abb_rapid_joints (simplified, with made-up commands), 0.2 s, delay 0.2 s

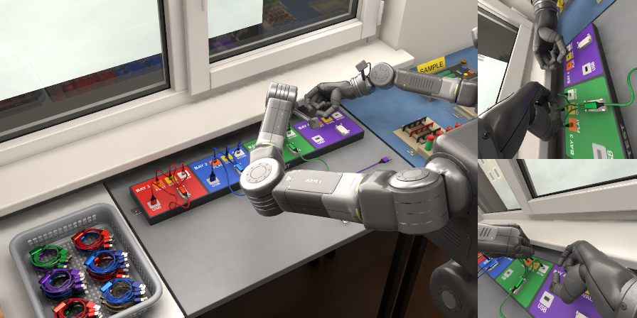R joints 63 24 -64 62 99 -35 17, 637 -19 79, -15 76 -63, 98 19 0, 6, tips 17 32 106, 18 62 108, 6 44 74, -10 41 66, -21 39 59. L joints 68 27 -66 75 58 -52 -23, 644 97 77, 31 17 -93, -49 87 -1, 0, tips 16 -41 108, 19 -51 109, 7 -44 68, -10 -41 61, -21 -40 55. Torso joints 243. Base. Camera -456 890 1160, 64 -39 -67, -52 -86 0
T_ROB_R: MoveAbsJ [62.7,24.2,-63.6,61.7,98.6,-35.4,16.7], v10, fine, tool0;
T_ROB_R: g_MoveTo 5.6;
T_ROB_R: Set_thumb [17.5,32.2,106.3];
T_ROB_R: Set_index [17.8,62.0,107.8];
T_ROB_R: Set_middle [6.3,43.7,74.1];
T_ROB_R: Set_ring [-10.0,40.6,65.8];
T_ROB_R: Set_little [-21.0,39.4,59.4];
T_ROB_L: MoveAbsJ [68.2,26.7,-65.9,75.5,57.8,-52.4,-22.7], v10, fine, tool0;
T_ROB_L: g_MoveTo 0.0;
T_ROB_L: Set_thumb [16.3,-41.1,107.5];
T_ROB_L: Set_index [19.1,-50.8,108.7];
T_ROB_L: Set_middle [6.6,-43.6,68.3];
T_ROB_L: Set_ring [-9.6,-41.1,61.0];
T_ROB_L: Set_little [-21.2,-40.3,55.2];
Set_torso [242.6];
Set_base [0.0,0.0,0.0];

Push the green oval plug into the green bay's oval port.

T_ROB_R: g_MoveTo 5.2;
T_ROB_R: Set_thumb [17.5,32.4,106.0];
T_ROB_R: Set_index [17.8,61.7,107.7];
T_ROB_R: Set_middle [6.2,43.2,73.8];
T_ROB_R: Set_ring [-10.0,40.6,65.1];
T_ROB_R: Set_little [-20.7,39.4,59.4];
T_ROB_L: MoveAbsJ [67.8,27.2,-65.8,75.7,58.0,-52.1,-23.2], v20, fine, tool0;
T_ROB_L: Set_thumb [17.9,-45.5,105.8];
T_ROB_L: Set_index [19.8,-46.8,106.3];
T_ROB_L: Set_middle [6.5,-43.5,68.8];
T_ROB_L: Set_ring [-9.7,-40.9,61.1];
T_ROB_L: Set_little [-20.9,-40.3,55.2];
